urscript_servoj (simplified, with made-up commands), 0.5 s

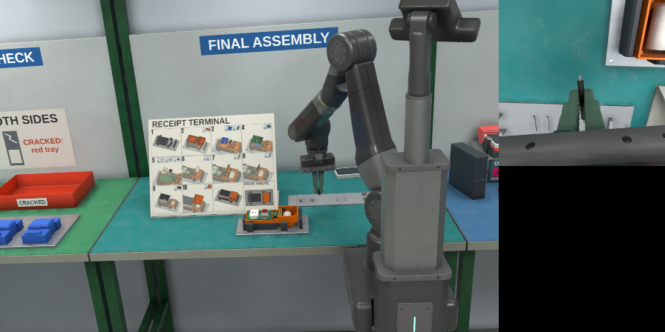R joints -37 28 103 0 49 31, 416 185 94, 0 -1 -100, -11 99 -1, 6. Torso joints 462. Base. Camera -1277 261 840, 93 8 -36, 6 -100 -7
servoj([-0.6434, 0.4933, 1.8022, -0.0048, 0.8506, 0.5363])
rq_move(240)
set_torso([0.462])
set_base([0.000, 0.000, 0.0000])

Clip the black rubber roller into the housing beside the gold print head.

servoj([-0.9479, 0.4967, 1.7951, 0.0018, 0.8516, 0.9364])
rq_move(254)
set_base([0.000, 0.000, 0.0001])
